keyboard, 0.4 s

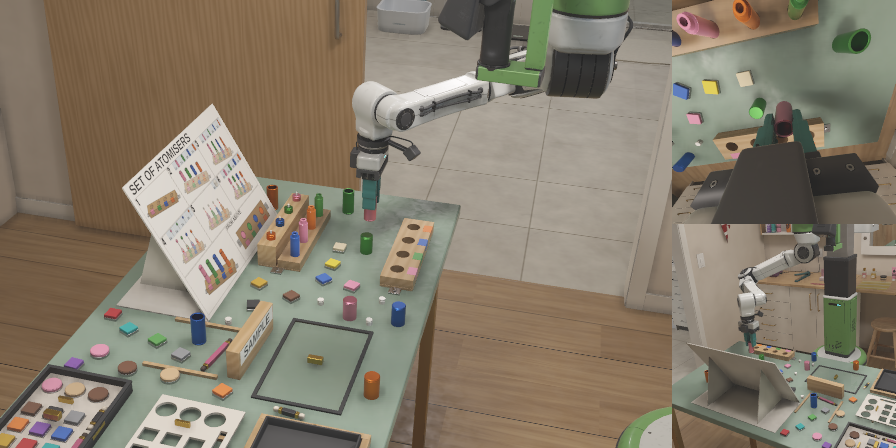R 91 905 1711, 0 100 0, 25 0 97, 25. Base. Camera 1804, 1 49 87, 100 -2 0

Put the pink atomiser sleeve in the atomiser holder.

> d29 r7 s92 e1 x25
